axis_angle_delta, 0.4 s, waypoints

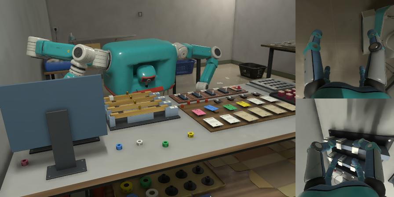R 366 -527 914, -9 -46 -88, 81 48 -33, 60, tips 0 -37 123, 36 0 123, 0 37 123, -37 0 123. L 147 398 545, 0 0 -100, 55 -83 0, 126, tips 0 73 123, 73 0 123, 0 -73 123, -73 0 123. Base. Camera 1358 -677 1241, -83 45 -33, 49 87 -4

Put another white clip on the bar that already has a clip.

right position: 0.1 0.1 -2.2; rotation: -0.28 -0.86 0.42 0.1; gripper: 5.9; thumb: 0.0 0.0 0.0; index: 0.1 0.0 0.0; middle: 0.0 0.0 0.0; ring: 0.0 0.0 0.0
left position: 0.0 0.0 0.0
